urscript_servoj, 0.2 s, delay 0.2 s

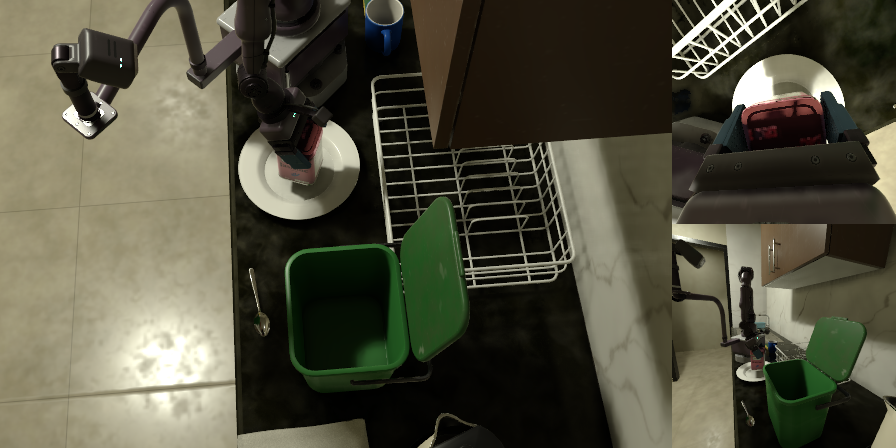R joints 54 24 -7 141 74 34 28, 210 -183 139, 46 19 -87, 38 -92 0, 81. Camera 763 -743 1438, -28 32 -90, 76 65 -1
servoj([0.9375, 0.4170, -0.1139, 2.4603, 1.2883, 0.5914, 0.4950])
rq_move(34)

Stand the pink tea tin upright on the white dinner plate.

servoj([0.9054, 0.5463, -0.1752, 2.4843, 1.5090, 0.6116, 0.2224])
rq_move(62)
